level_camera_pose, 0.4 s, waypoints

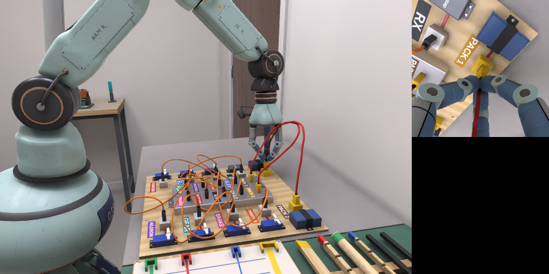R 162 299 721, 1 99 -13, 97 2 23, 2, tips 0 -9 147, 7 4 147, -8 5 147. Base. Camera 367, -1 31 95, 100 4 0
R541575430501599487597502523002t500500500i500500500m500500500 B500500500

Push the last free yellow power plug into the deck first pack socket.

R541577430501600500597499523000t500502500i500500499m502499500
